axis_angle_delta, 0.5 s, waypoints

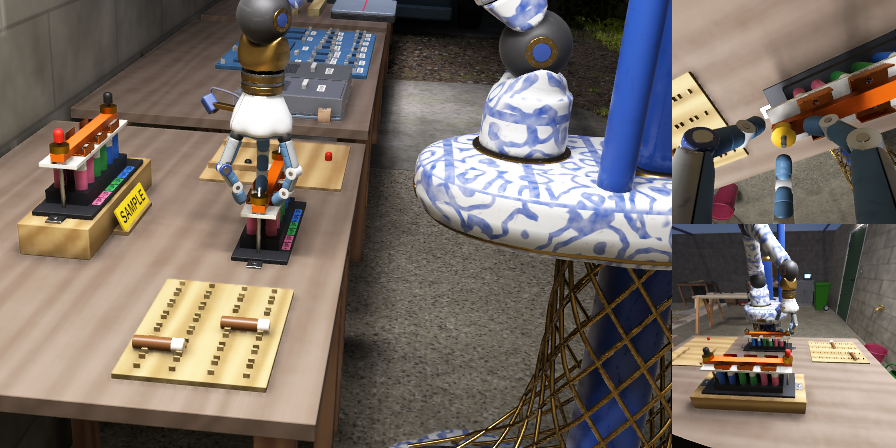R 455 221 105, 1 0 -100, -81 -59 0, 44, tips 0 -30 147, 26 15 147, -26 15 146. Base. Camera 265 1389 557, 6 -92 -39, -99 -9 5

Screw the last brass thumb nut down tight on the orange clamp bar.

position: 0.0 0.0 -0.1; rotation: -0.01 0.01 -1.00 0.8; gripper: 2.6; thumb: 0.0 1.1 0.0; index: -0.8 -0.4 0.0; middle: 0.7 -0.4 0.0
base: 0.0 0.0 0.0
